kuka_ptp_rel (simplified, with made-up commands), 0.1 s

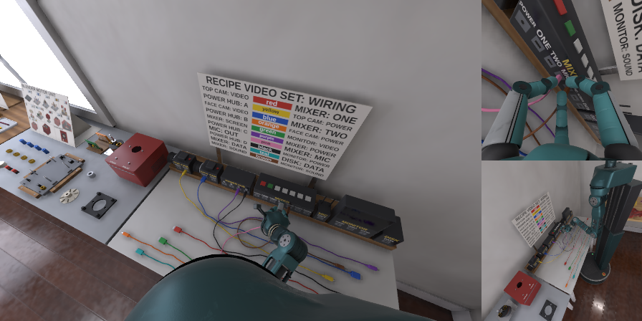R joints 61 -10 118 44 -88 29, 369 -277 94, 64 -56 -52, -37 -83 42, 18, tips 0 -17 153, 14 8 152, -17 10 153. Torso joints 753. Base. Head -18 50. Camera 103 -24 794, 61 -20 -76, -30 -95 0

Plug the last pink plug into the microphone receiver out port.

PTP_REL {A1 0.54, A2 -0.43, A3 2.24, A4 0.22, A5 -1.66, A6 0.91}
GRIP(18.4)
SET_thumb({thumb_x 0.0, thumb_y -1.0, thumb_z 0.0})
SET_index({index_x 0.8, index_y 1.2, index_z 0.0})
